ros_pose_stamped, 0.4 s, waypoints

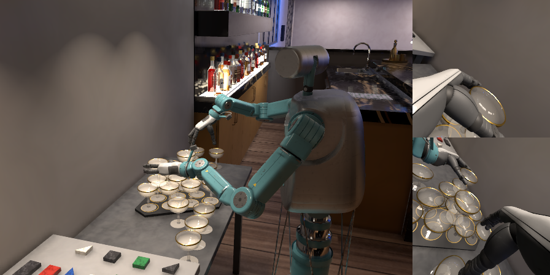R 547 -159 233, 0 0 -100, 87 50 0, 96, tips 15 -9 124, 21 102 125, 4 103 126. L 672 96 206, 73 -65 -20, -66 -75 2, 96, tips 15 13 123, 21 -105 125, 4 -106 125. Base. Camera 81 1377 783, 27 -91 -31, -96 -28 1
right_pose: {position: {x: 0.5474, y: -0.1593, z: 0.2327}, orientation: {x: 0.502, y: 0.865, z: 0.000, w: 0.000}}
right_gripper: {position: 0.0960}
right_thumb: {thumb_x: 0.0153, thumb_y: -0.0087, thumb_z: 0.1239}
right_index: {index_x: 0.0213, index_y: 0.1022, index_z: 0.1254}
right_middle: {middle_x: 0.0039, middle_y: 0.1029, middle_z: 0.1256}
left_pose: {position: {x: 0.6721, y: 0.0956, z: 0.2057}, orientation: {x: 0.726, y: -0.268, z: 0.590, w: 0.230}}
left_gripper: {position: 0.0960}
left_thumb: {thumb_x: 0.0148, thumb_y: 0.0126, thumb_z: 0.1228}
left_index: {index_x: 0.0212, index_y: -0.1046, index_z: 0.1246}
left_middle: {middle_x: 0.0038, middle_y: -0.1059, middle_z: 0.1254}
base: {forward: 0.0000, left: 0.0000, turn_left: 0.000}

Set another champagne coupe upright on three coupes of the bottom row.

right_pose: {position: {x: 0.5473, y: -0.1592, z: 0.2328}, orientation: {x: 0.502, y: 0.865, z: 0.000, w: 0.000}}
right_gripper: {position: 0.0951}
right_thumb: {thumb_x: 0.0155, thumb_y: -0.0088, thumb_z: 0.1239}
right_index: {index_x: 0.0212, index_y: 0.1019, index_z: 0.1259}
right_middle: {middle_x: 0.0040, middle_y: 0.1031, middle_z: 0.1256}
left_pose: {position: {x: 0.5957, y: 0.1644, z: 0.2426}, orientation: {x: 0.767, y: -0.359, z: 0.496, w: 0.193}}
left_thumb: {thumb_x: 0.0148, thumb_y: 0.0126, thumb_z: 0.1224}
left_index: {index_x: 0.0212, index_y: -0.1060, index_z: 0.1244}
left_middle: {middle_x: 0.0039, middle_y: -0.1061, middle_z: 0.1254}
base: {forward: 0.0002, left: 0.0000, turn_left: 0.000}
